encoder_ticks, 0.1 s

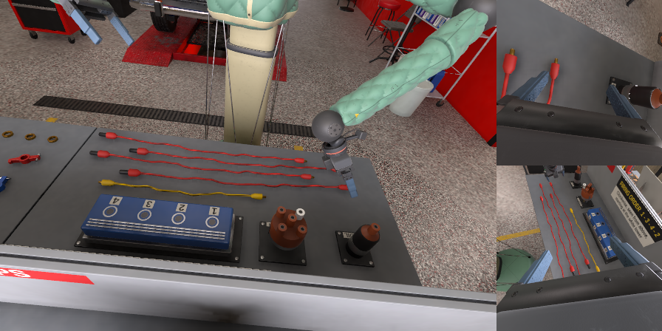R joints 36 54 -35 123 -92 64 -50, 674 -172 386, 21 73 -65, 94 2 33, 110. L joints 74 65 -112 108 43 -83 -13, 640 539 81, 11 57 -81, 94 22 27, 110. Torso joints 884. Base. Camera 1222 322 642, -68 -13 -72, -28 96 10
2460,2663,1650,3449,1003,2778,1480,110,2888,2788,776,3278,2533,1098,1903,110,884,0,0,2048

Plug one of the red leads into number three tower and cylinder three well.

2461,2663,1651,3449,1003,2779,1480,110,2922,2780,740,3271,2588,1061,1879,110,884,0,0,2048
